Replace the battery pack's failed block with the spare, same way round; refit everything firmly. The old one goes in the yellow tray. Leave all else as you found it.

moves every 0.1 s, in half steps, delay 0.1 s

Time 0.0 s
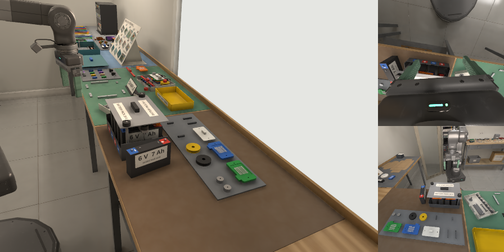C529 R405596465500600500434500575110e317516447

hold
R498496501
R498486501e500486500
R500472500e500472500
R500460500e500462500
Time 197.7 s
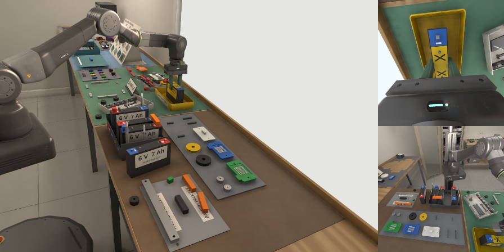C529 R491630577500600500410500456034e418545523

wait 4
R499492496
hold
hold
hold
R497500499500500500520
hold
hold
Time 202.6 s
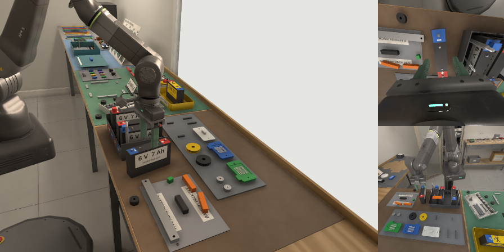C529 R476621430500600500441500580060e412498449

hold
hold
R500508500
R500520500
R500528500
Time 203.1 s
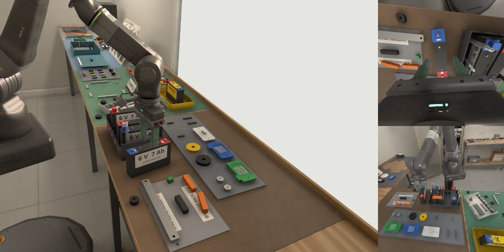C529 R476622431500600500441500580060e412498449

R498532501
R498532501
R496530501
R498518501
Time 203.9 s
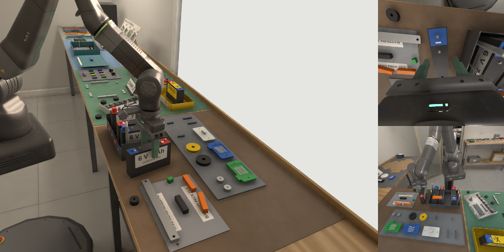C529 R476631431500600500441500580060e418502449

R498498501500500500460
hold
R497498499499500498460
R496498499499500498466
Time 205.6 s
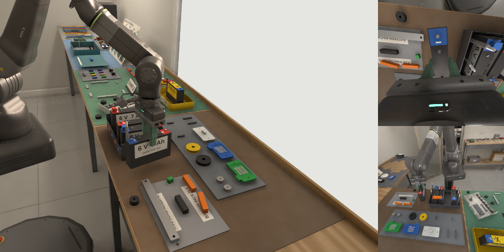C529 R476619431500600500440500580034e412498449

R491378516502504499500
R481384543499506498500
R469400570499508498500
R457430595500510500500
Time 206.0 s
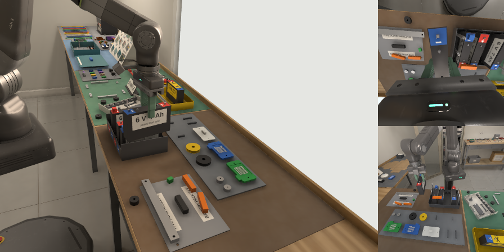C529 R473596437500600500443500582034e398489451

R452456607500510500500
R449478617500510500500
R449490617502510499500
R449504617502510499500
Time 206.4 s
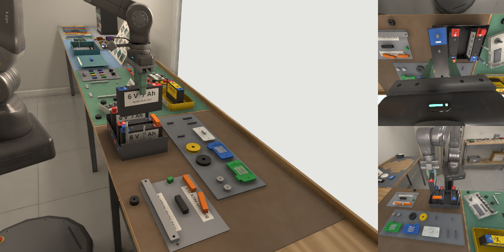C529 R464589460500600500450500586034e384484457

R451516610500510500500
R460534586
R475544555500504500500
R488530525
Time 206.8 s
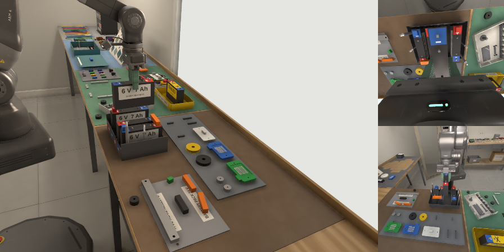C529 R455595481500600500454500589034e380483464

hold
hold
hold
R497516499
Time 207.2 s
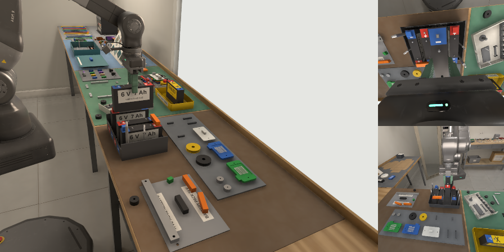C529 R454598482500600500455500589034e382484466

R497540499
R495558498
R497560499
R496562499
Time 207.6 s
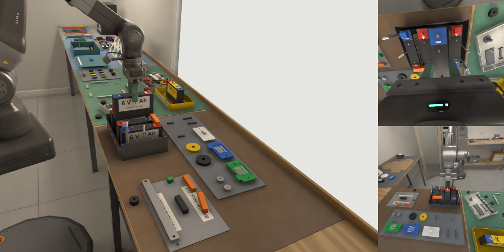C529 R454609482501600500455500589034e387486468

R497560499
R496548499
R497532499
R496520499
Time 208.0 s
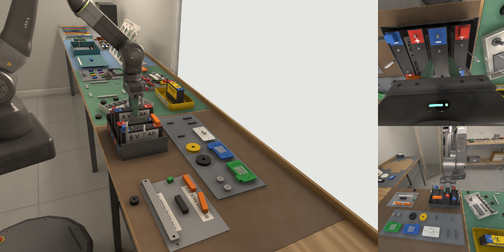C529 R454622482500600500455500589034e396491472

R496514499
R497512499
R497512499
R497512499
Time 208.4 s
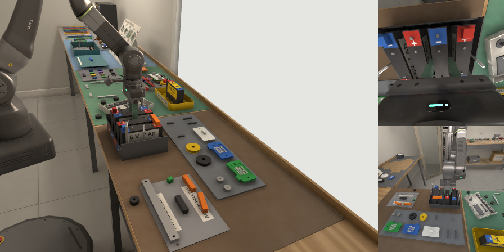C529 R454627482500600500455500590034e400493474

R498510501
hold
R497500499
hold
hold
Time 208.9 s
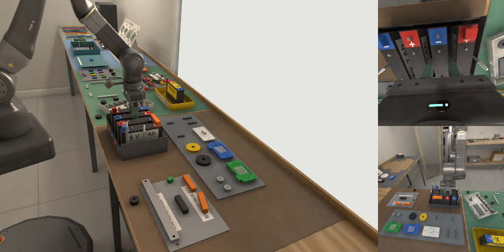C529 R454629482500600500455500589034e402495475

R497508499500500500510
R497508499500500500508
hold
hold
R498480501
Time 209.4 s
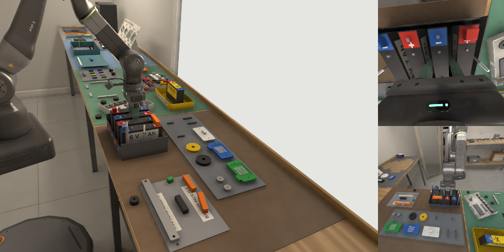C529 R454631482500600500455500590044e402495476

R497446499
R507424485500496500490
R526422459500488500500
R548440431500480500500
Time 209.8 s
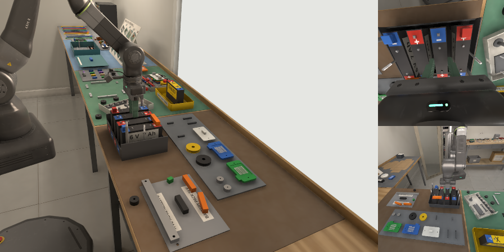C529 R455621481500600500454500589032e396491472

R564464410500472500500
R571484399500468500500
R574494396500464500500
R574498396500460500500
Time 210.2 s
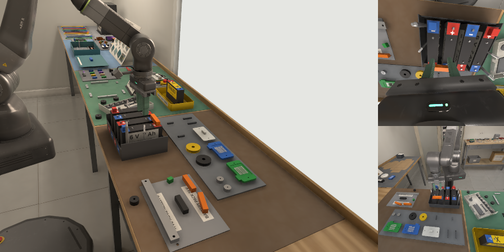C529 R468613464500600500438500579032e399491463

R572500397497458499500
R572500397497458499500
R572498397499456498500
R572498397499456498500
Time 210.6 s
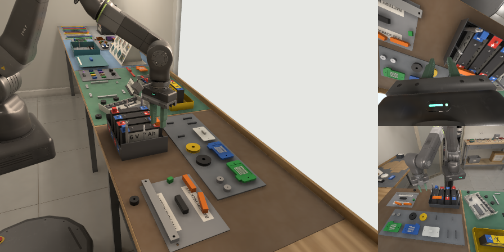C529 R484613442500600500418500557032e411497454

R571498398499456498500
R571500398497456499500
R572504397497456499500
R571514399500458500500
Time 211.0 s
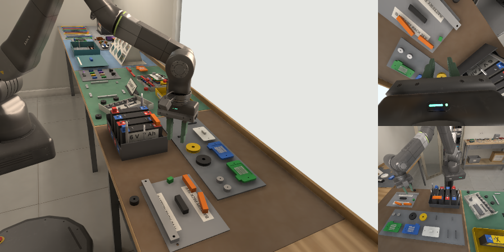C529 R500613419500600500404500527032e423507443

R568528403500460500500
R561552413499462498500
R551576427499466498500
R536588450499472498500
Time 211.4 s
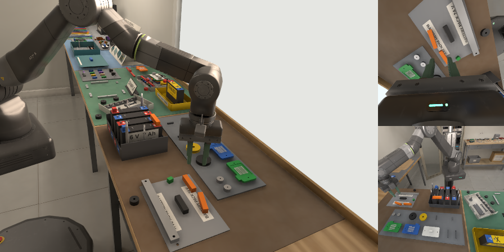C529 R515619398499600501400499497032e437524432

R518586473499478498500
R506562492499486498500
R500528500
R496504501
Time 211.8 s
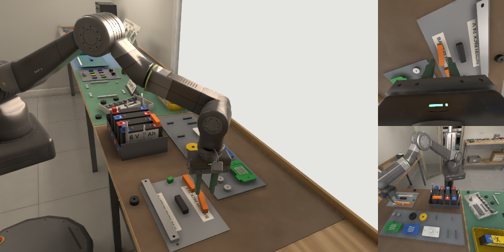C529 R521637391499600501402500481032e444539427

hold
hold
R498524501
R497548503
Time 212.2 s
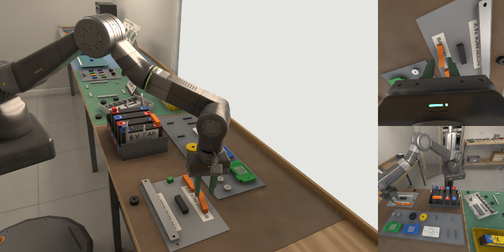C529 R520637391500600501402500480032e444539427

R495550504
R496530501
R496514501
R498504501
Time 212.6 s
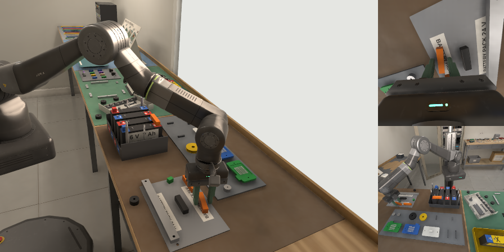C529 R520646392500600501402500481032e446543426

hold
R497496499499500498468
hold
R496498501500500500500
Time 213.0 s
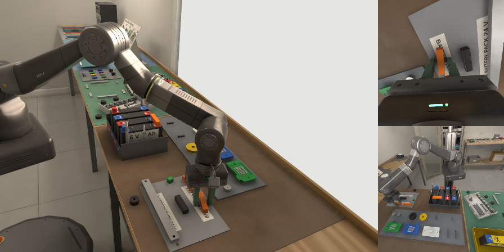C529 R520647392500600500402500481032e447544427

hold
hold
hold
R498498501
R498492501
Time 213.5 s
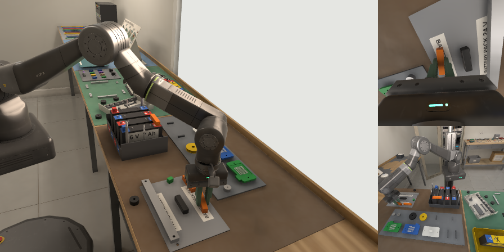C529 R520647392500600500402500481015e446544427

R498482501
R497464499
R497454499
R498466501
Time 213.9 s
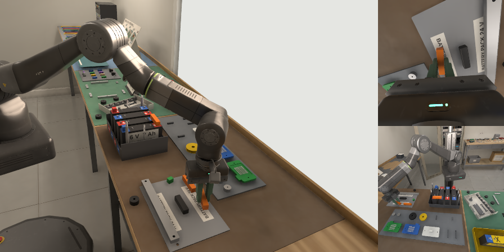C529 R520642392500600500402500481015e446542427

hold
hold
hold
R495466504
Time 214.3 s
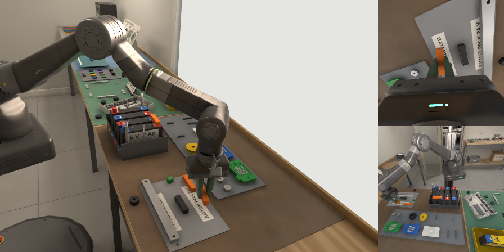C529 R520640392500600500402500481015e445540427

R491434510500498500500
R480408528500496500500
R471406550500494500500
R458418576500492500500
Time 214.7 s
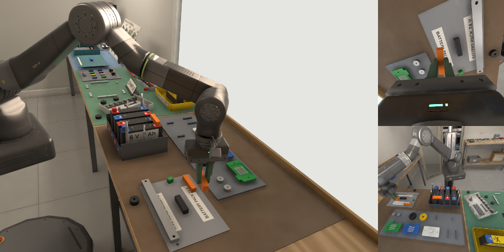C529 R518626396500600500402500479015e441532429

R448442590500492500500
R443464600500494500500
R441480605501494502500
R442490607501492502500
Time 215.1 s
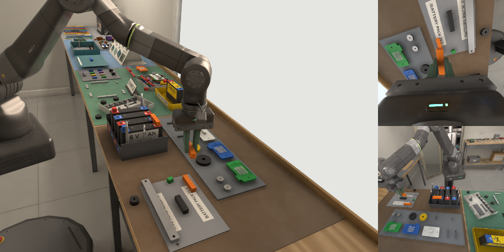C529 R507615415501600500404501474015e430515440

R442496607500492500500
R440498607500492500500
R440498607500490500500
R440498607502490499500
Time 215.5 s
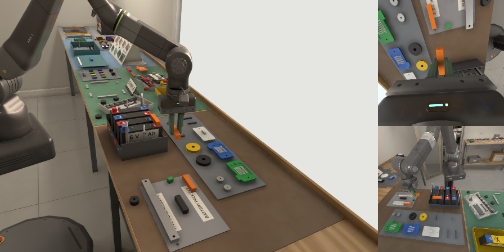C529 R495614438500600499405500468015e421504451

R440498607503492501500
R440498607501494502500
R442498607500492500500
R442498607500492500500
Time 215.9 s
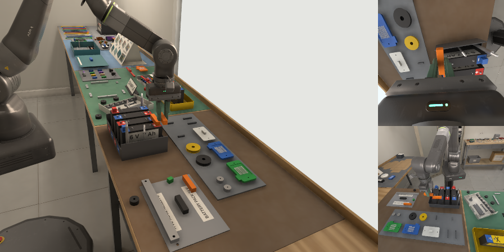C529 R483615461500600500407500462015e412498462

R440498607502494499500
R440502607502494499500
R442504602500494500500
R454514581501496502500
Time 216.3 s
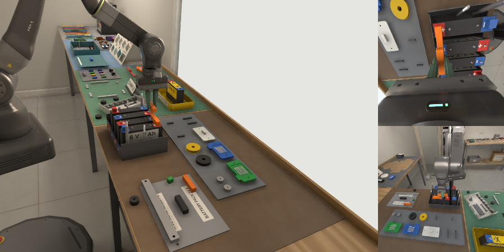C529 R470615484501600500410500457015e403494472

R467522558
R483516529502498499500
hold
R497498499
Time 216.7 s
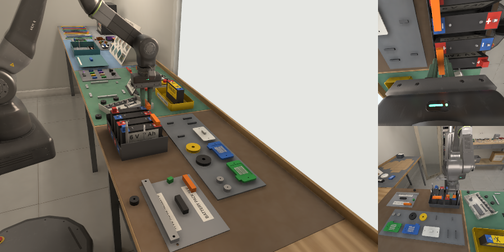C529 R465618495500600500410500455015e400495478

hold
hold
R499508498
R499518498
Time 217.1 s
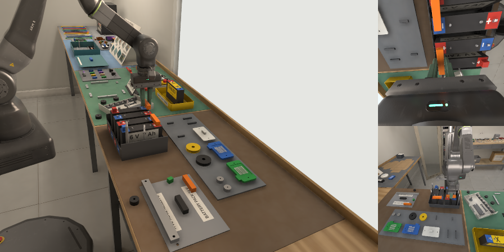C529 R465619495500600500410500456015e400495478

R498520501
R498518501500500500500
R497516499
R497518499
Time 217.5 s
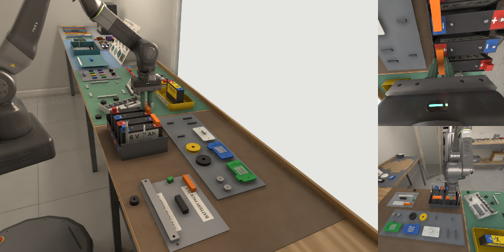C529 R465623495500600500410500455015e403497480

R497522499
R497526499
R497528499
hold
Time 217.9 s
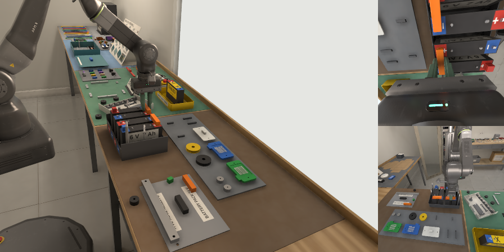C529 R465623495501600500410501456015e404497480

hold
R497512499
R497500499
R497496499
hold
